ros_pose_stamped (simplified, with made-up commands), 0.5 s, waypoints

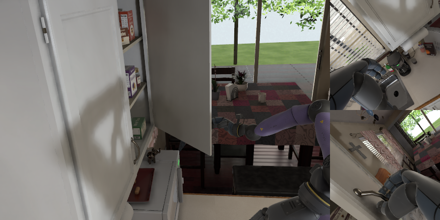R 348 -801 1557, 99 -5 -11, -5 -100 -5, 7, tips 17 28 105, 26 51 106, 7 51 106. L 285 -43 1652, 0 0 -100, -100 0 0, 83, tips 17 11 104, 26 -92 107, 7 -92 107. Camera 470 421 2147, 6 -92 -38, -100 -4 -6
right_pose: {position: {x: 0.3478, y: -0.8005, z: 1.5566}, orientation: {x: -0.743, y: 0.038, z: -0.668, w: 0.001}}
right_gripper: {position: 0.0069}
right_thumb: {thumb_x: 0.0166, thumb_y: 0.0282, thumb_z: 0.1045}
right_index: {index_x: 0.0263, index_y: 0.0507, index_z: 0.1056}
right_middle: {middle_x: 0.0072, middle_y: 0.0507, middle_z: 0.1056}
left_pose: {position: {x: 0.2850, y: -0.0428, z: 1.6518}, orientation: {x: 0.707, y: -0.707, z: -0.002, w: 0.001}}
left_gripper: {position: 0.0826}
left_thumb: {thumb_x: 0.0167, thumb_y: 0.0108, thumb_z: 0.1042}
left_index: {index_x: 0.0263, index_y: -0.0918, index_z: 0.1066}
left_middle: {middle_x: 0.0072, middle_y: -0.0918, middle_z: 0.1066}

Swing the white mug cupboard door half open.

right_pose: {position: {x: 0.3462, y: -0.8004, z: 1.5566}, orientation: {x: -0.743, y: 0.037, z: -0.668, w: 0.001}}
right_gripper: {position: 0.0138}
right_thumb: {thumb_x: 0.0166, thumb_y: 0.0248, thumb_z: 0.1054}
right_index: {index_x: 0.0263, index_y: 0.0541, index_z: 0.1062}
right_middle: {middle_x: 0.0072, middle_y: 0.0541, middle_z: 0.1062}
left_pose: {position: {x: 0.2844, y: -0.0427, z: 1.6519}, orientation: {x: 0.707, y: -0.707, z: -0.001, w: 0.000}}
